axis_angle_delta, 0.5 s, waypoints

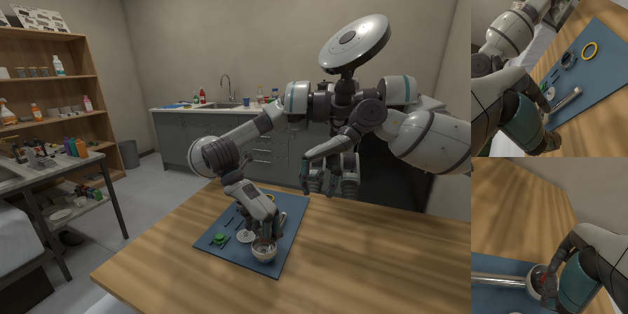R 734 -198 69, 1 4 -100, 49 87 4, 2, tips 24 40 134, 27 71 136, 9 54 86. L 568 -70 142, 47 1 -88, -8 100 -3, 25, tips 21 -27 153, 22 -89 155, 8 -54 93. Camera 1176 -66 485, -86 -37 -36, -37 93 -7

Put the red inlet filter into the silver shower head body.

right position: 0.5 0.1 -0.1; rotation: -0.15 -0.77 -0.62 0.8; gripper: 0.0; thumb: 0.0 0.3 -0.1; index: 0.0 -0.3 -0.1; middle: 0.0 0.0 0.0
left position: -0.1 0.0 0.0; rotation: -0.31 -0.05 -0.95 0.1; gripper: 2.5; thumb: 0.0 0.0 -0.1; index: 0.0 0.0 0.0; middle: 0.0 0.0 0.0
